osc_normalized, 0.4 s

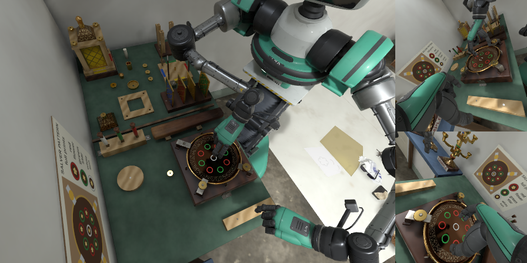R 416 65 131, 0 0 -100, 100 4 0, 67, tips 15 6 124, 24 87 125, 6 88 125, -10 41 66, -21 39 59. L 516 320 178, 5 -18 -98, -24 95 -18, 48, tips 15 -4 125, 15 -89 125, 6 -44 74, -9 -40 66, -21 -39 59. Base. Camera 755 188 805, -40 -31 -86, -71 70 8

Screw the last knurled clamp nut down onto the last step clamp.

[0.085, -0.568, 0.017, 0.005, -0.003, -0.134, -0.38, 0.000, 0.000, 0.000, 0.000, 0.000, 0.000, 0.000, 0.000, 0.000, 0.000, 0.000, 0.000, 0.000, 0.000, 0.000, 0.000, 0.000, 0.000, 0.000, 0.000, 0.000, 0.02, 0.000, 0.000, 0.000, 0.000, 0.000, 0.000, 0.000, 0.000, 0.000, 0.000, 0.000, 0.000, 0.000, 0.000, 0.000, 0.000, 0.000, 0.000]
